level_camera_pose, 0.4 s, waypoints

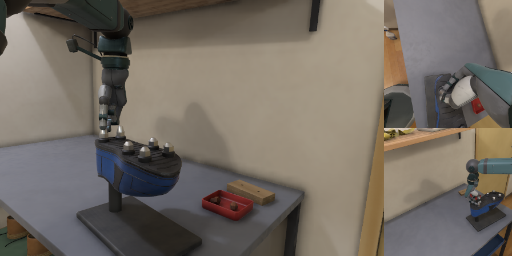R -193 113 602, -4 80 -60, 5 60 80, 5, tips 14 33 124, 18 60 124, 7 45 63. Base. Camera 328, 1 17 98, 100 -4 0
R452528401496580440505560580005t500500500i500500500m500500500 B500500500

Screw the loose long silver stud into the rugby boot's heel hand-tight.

R451528401519580443475560576008t500498500i505502501
